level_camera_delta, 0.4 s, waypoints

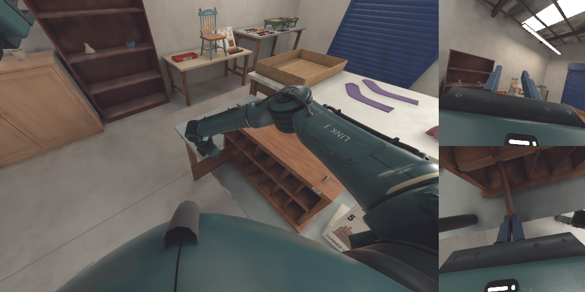R -14 526 431, 33 91 25, 59 0 -81, 5. L -346 -22 356, -8 -46 89, 100 0 9, 42. Base. Head -11 47. Camera 646, 0 73 68, 100 0 0

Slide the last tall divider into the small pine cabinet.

R509500507500500500495 L500500500 B500500500
